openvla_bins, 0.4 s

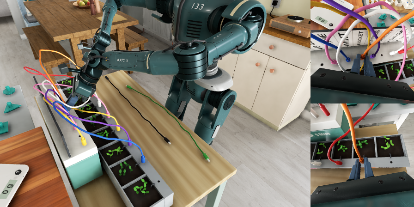R -344 -121 1069, -45 88 12, -70 -43 57, 12. L -308 7 775, -62 71 35, -24 -59 77, 12. Base. Camera 673, 0 -79 -61

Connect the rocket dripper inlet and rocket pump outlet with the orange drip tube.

128 129 130 128 128 128 1 127 130 129 128 128 128 0 128 128 128
